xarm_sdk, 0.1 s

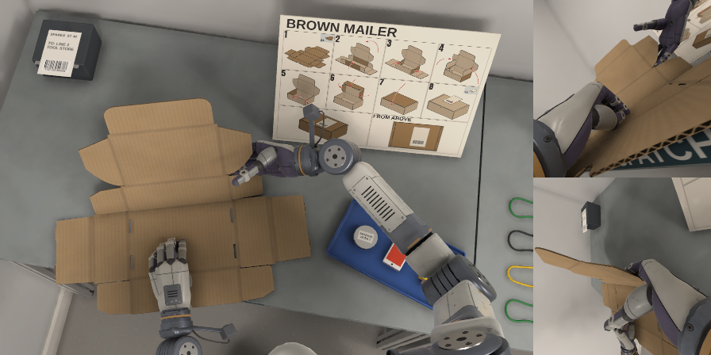R 548 -34 131, -14 99 4, 72 13 -68, 96, tips 15 -12 123, 21 98 126, 4 104 125, -12 107 122, -26 105 102. L 457 111 8, 82 -14 -56, -55 10 -83, 0, tips 14 -54 119, 22 -52 126, 3 -54 126, -13 -50 122, -28 -49 109. Camera 129 4 1245, 32 -9 -94, -29 -96 -1
right.set_servo_cartesian([548.4, -33.6, 131.2, -87.0, -46.9, 5.8])
right.set_gripper_position(850)
right.move_thumb(14.9, -12.5, 122.9)
right.move_index(21.1, 98.0, 125.8)
right.move_middle(3.9, 104.2, 125.4)
right.move_ring(-11.9, 107.1, 121.6)
right.move_little(-26.3, 105.2, 101.6)
left.set_servo_cartesian([457.5, 110.9, 7.8, -123.7, 0.5, -99.9])
left.set_gripper_position(0)
left.move_thumb(13.6, -53.6, 119.2)
left.move_index(22.3, -52.1, 126.2)
left.move_middle(3.1, -53.5, 126.2)
left.move_ring(-13.0, -50.2, 122.3)
left.move_little(-27.9, -48.6, 108.8)

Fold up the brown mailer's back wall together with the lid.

right.set_servo_cartesian([520.3, -25.6, 126.1, -93.3, -54.5, 15.7])
right.set_gripper_position(842)
right.move_thumb(14.9, -12.7, 123.1)
right.move_index(20.1, 92.0, 126.8)
right.move_middle(4.3, 103.3, 125.4)
right.move_ring(-12.8, 103.7, 122.4)
right.move_little(-32.4, 107.1, 101.1)
left.set_servo_cartesian([458.1, 110.7, -3.1, -124.9, 0.1, -100.2])
left.move_thumb(15.5, -47.2, 121.7)
left.move_index(20.5, -45.4, 123.3)
left.move_middle(4.1, -47.7, 123.5)
left.move_ring(-11.9, -47.0, 121.1)
left.move_little(-27.8, -48.5, 108.8)
